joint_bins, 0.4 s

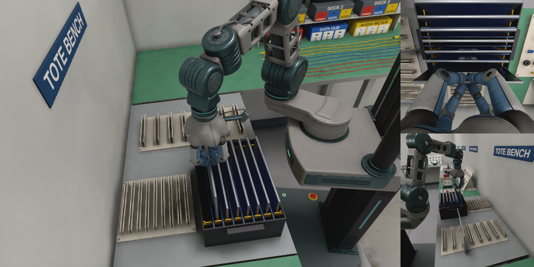R joints 29 -85 15 95 0 71 -3, 421 232 219, -1 -1 -100, 52 85 -2, 10, tips 0 -15 156, 14 0 156, 0 14 156, -14 0 156. Torso joints 588. Base. Camera 346 710 795, 13 -70 -70, -99 -12 -7

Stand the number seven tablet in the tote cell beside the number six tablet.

129 130 146 140 123 101 129 0 128 126 130 130 128 130 128 130 130 126 128 130 128 128 128 128
